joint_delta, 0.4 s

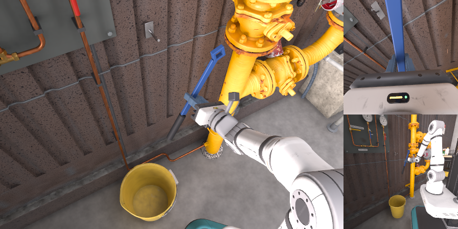R joints 68 5 139 -40 -47 49, 350 -431 881, 76 -61 -23, -64 -63 -43, 22. Torso joints 244. Camera 284 79 1568, 13 -52 -84, -96 -28 2

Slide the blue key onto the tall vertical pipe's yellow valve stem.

R629424511273443833478
